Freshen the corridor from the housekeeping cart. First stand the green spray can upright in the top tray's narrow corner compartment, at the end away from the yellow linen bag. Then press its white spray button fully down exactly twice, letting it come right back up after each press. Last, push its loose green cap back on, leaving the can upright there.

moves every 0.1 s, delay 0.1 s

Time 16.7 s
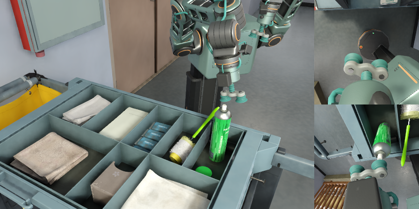C533 R561603415522596484422527556040e531557499 L603590502488599501432491573040e658538557

hold
hold
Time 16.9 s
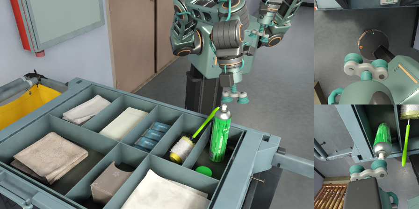C533 R561604415521596484422526556040e534557499 L602590502488599501432491573040e658538557

hold
hold
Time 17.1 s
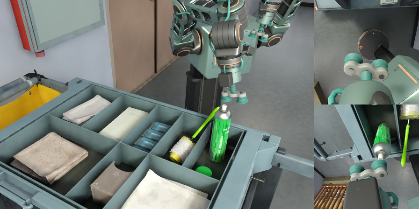C533 R561603415521596484422526556040e534557499 L602590502488599501432491573040e658538557

R500501500
R498501499
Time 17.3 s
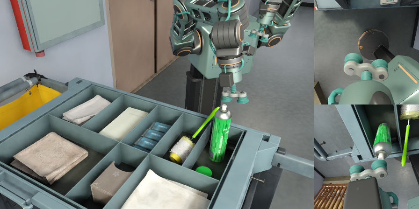C533 R561604415521596484422526556040e534557499 L603590502488599501432491573040e658538557

R497501499
hold
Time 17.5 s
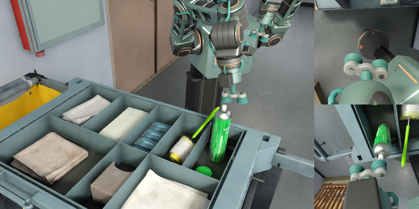C533 R561604415521596484422526556040e533557499 L602590502488599501432491573040e658538557

hold
hold
R500506499
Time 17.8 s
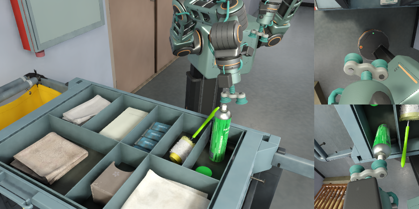C533 R561604415521596484422526556040e533558499 L602590502488599501432491573040e658538557

R500513499501501500500
R500516499
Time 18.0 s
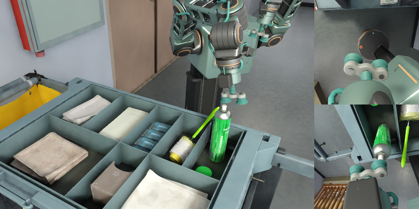C533 R561605415521596484422526556040e533558498 L603590502488599501432491573040e658538557

R500515499
R501515499
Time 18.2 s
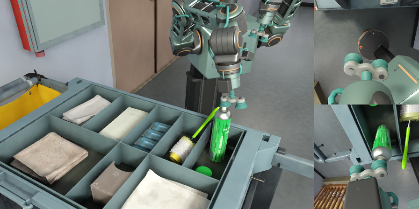C533 R561608415521597485422526557040e532559498 L602590502488599501432491573040e658538557

R503515499
R503515499
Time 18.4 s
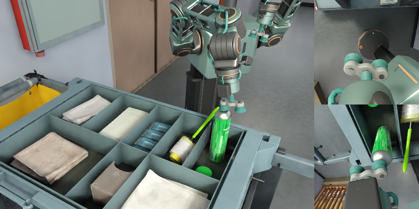C533 R561612414521597485422526557040e531560497 L602590502488599501432491573040e658538557

R501515499
R500514500
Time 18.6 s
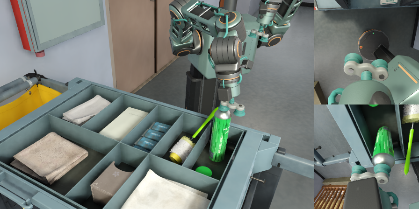C533 R562614414521597485422526557040e530561496 L602590502488599501432491573040e658538557

R500512500
hold
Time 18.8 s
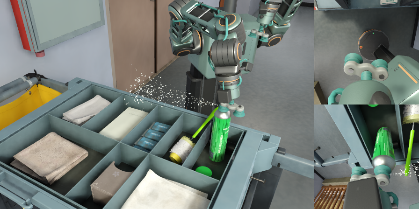C533 R562616414520597485422526557040e530561496 L602590503488599501432491573040e658538557

R500510497
R499503497
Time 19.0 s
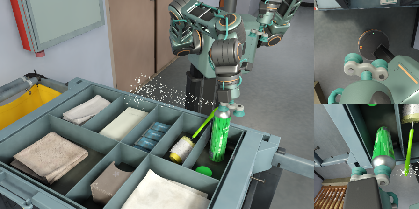C533 R562616415520597485422525557040e530561496 L603590503488599501432491573040e658538557

R499495497
R498487499
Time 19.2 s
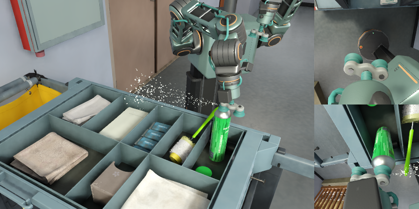C533 R561615414520597485422525557040e531561496 L603590502488599501432491573040e658538557

R498484502
R498488502
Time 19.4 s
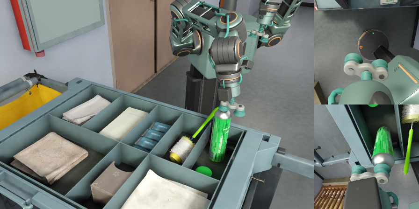C533 R561613414520597485422525557040e531560496 L602590502488599501432491573040e658538557

R499496501
R501507499
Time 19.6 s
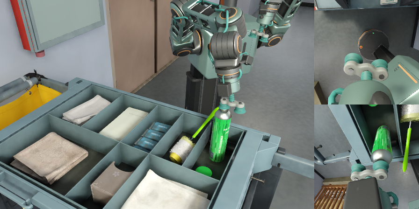C533 R561610415521597485422526557040e531559497 L602590502488599501432491573040e658538557

R502515497
R502517498
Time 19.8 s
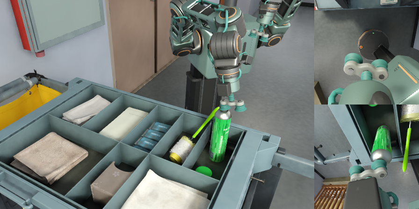C533 R561612414521597485422526557040e530560497 L602590502488599501432491573040e658538557

R502516499
R500513500
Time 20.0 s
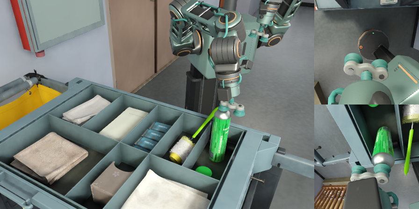C533 R561614414521597485422526557040e530561496 L602590502488599501432491573040e658538557

R500512500
R500512498
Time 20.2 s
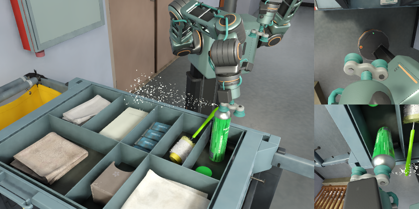C533 R562615415520597485422526557040e530561496 L603590503488599501432491573040e658538557

R499510497
R499503497
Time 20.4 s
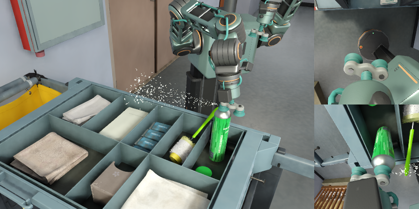C533 R562616415520597485422525557040e530561496 L603590503488599501432491573040e658538557

R499495498
R498487499
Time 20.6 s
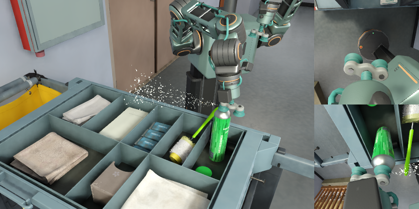C533 R562615414520597485422525557040e531561496 L602590502488599501432491573040e658538557

R497481502
R498478502
